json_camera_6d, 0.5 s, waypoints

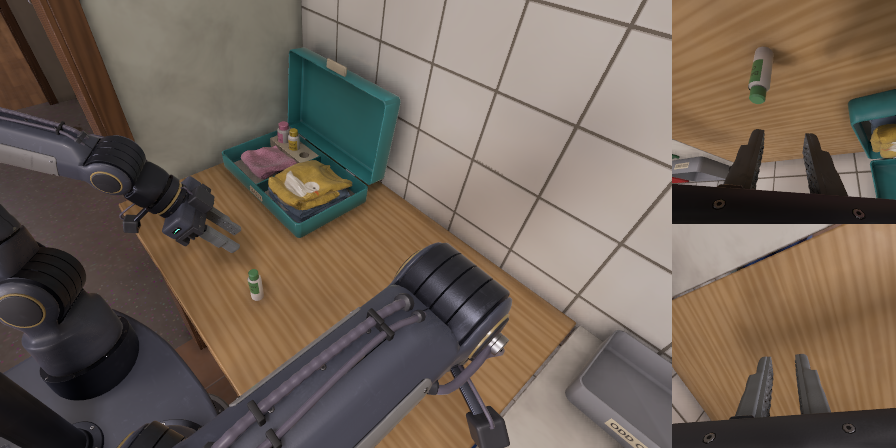R 113 178 476, 12 54 83, -90 41 -13, 20. L -192 24 708, 62 50 61, -11 -71 70, 34. Base. Camera 670, 3 -71 -71
{"right": {"position": [0.113, 0.178, 0.476], "rotation": [0.410, 0.736, -0.538, -0.903, 0.409, -0.130], "gripper": 0.020}, "left": {"position": [-0.192, 0.024, 0.708], "rotation": [-0.780, 0.497, 0.380, -0.111, -0.708, 0.698], "gripper": 0.034}, "base": [0.000, 0.000, 0.000]}

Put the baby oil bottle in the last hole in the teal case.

{"right": {"position": [0.113, 0.178, 0.476], "rotation": [0.410, 0.736, -0.538, -0.903, 0.409, -0.130], "gripper": 0.020}, "left": {"position": [-0.197, 0.061, 0.697], "rotation": [-0.788, 0.454, 0.416, -0.034, -0.707, 0.706], "gripper": 0.034}, "base": [0.000, 0.000, 0.000]}
